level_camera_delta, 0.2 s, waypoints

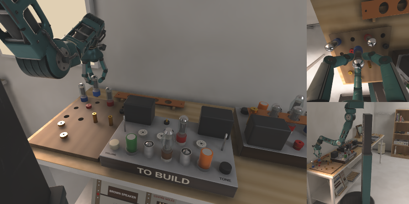R -248 342 733, 0 100 1, 62 0 -78, 23, tips 0 -19 152, 18 10 152, -17 10 151. Base. Camera 497, 1 52 85, 100 -2 0

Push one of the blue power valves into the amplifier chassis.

R527472461500514500485t500520489i474486483m524485484 B500500500
